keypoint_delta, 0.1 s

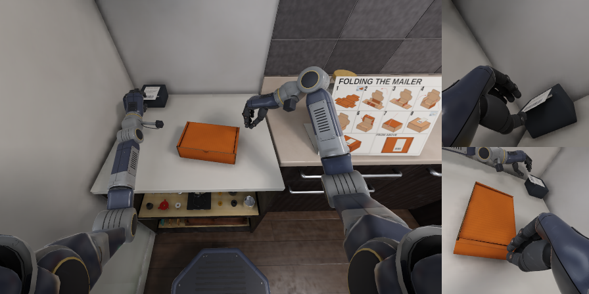R 106 416 444, -19 98 -5, -87 -14 48, 0, tips 15 39 125, 21 53 126, 4 50 126, -12 53 122, -27 54 109. L -354 452 642, -14 52 84, 8 86 -51, 25, tips 15 -27 124, 21 -67 125, 4 -67 125, -12 -68 122, -28 -70 109. Base. Camera 554, 0 78 63, 100 0 0

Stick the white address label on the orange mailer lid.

R500500500t501510497i500494498m500498499r500499500l500500500 L496501505499502500498493503t500500500i500500500m500500500r500499500l500500500 B500500500
